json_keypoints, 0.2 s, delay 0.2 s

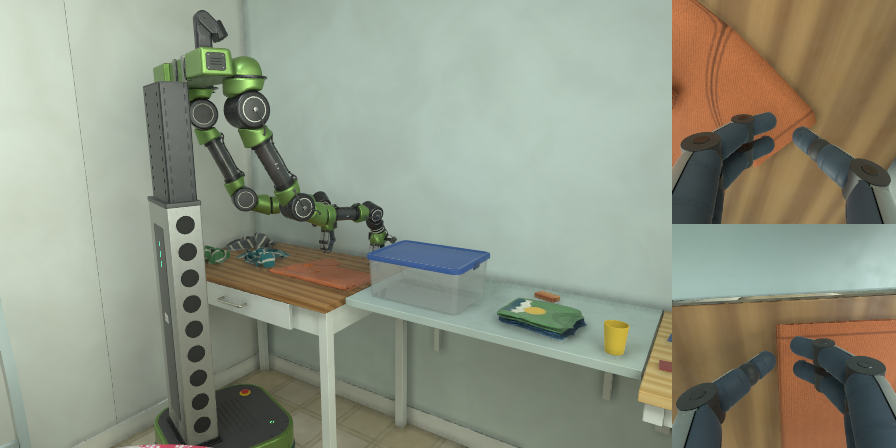R 638 -193 828, -10 -3 -99, -93 -36 11, 13, tips 0 -16 145, 12 14 147, -12 15 146. L 600 127 837, -8 -4 -100, 88 47 -9, 14, tips 0 16 146, 12 -15 147, -12 -15 147. Base. Camera -574 -1734 1400, 54 82 -20, 83 -55 -2
{"right": {"points": [649.9, -188.6, 946.9, 653.1, -186.7, 825.9, 622.5, -198.7, 829.4], "thumb": [0.0, -15.9, 145.2], "index": [11.5, 14.0, 146.8], "middle": [-11.5, 14.8, 146.4]}, "left": {"points": [609.9, 131.8, 956.7, 614.9, 134.8, 835.7, 585.0, 118.6, 838.8], "thumb": [0.0, 16.1, 145.8], "index": [11.5, -15.1, 147.0], "middle": [-11.5, -15.1, 146.7]}, "base": [0.0, 0.0, 0.000]}

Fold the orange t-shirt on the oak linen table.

{"right": {"points": [650.1, -188.1, 926.9, 653.6, -186.1, 805.8, 622.4, -198.3, 809.4], "thumb": [0.0, -16.1, 145.3], "index": [11.5, 13.9, 146.9], "middle": [-11.5, 14.6, 146.8]}, "left": {"points": [631.0, 138.5, 927.0, 635.0, 140.9, 805.9, 604.7, 125.4, 809.5], "thumb": [0.0, 16.1, 146.1], "index": [11.5, -15.0, 147.0], "middle": [-11.5, -14.7, 146.6]}, "base": [0.2, 0.1, 0.000]}
